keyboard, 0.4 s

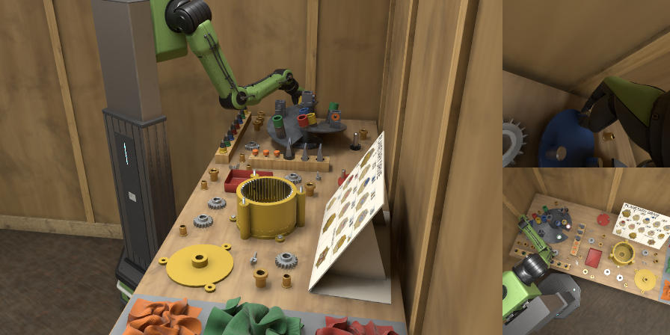R 220 736 2068, 24 96 -13, 61 -5 79, 2, tips 16 34 124, 18 57 125, 6 44 65, -10 41 57. Base. Camera 782, -1 44 90, 100 2 0

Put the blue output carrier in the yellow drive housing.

> d6 w5 i2 e3 j2 x2 middle 0 1 -2 ring 0 1 -1
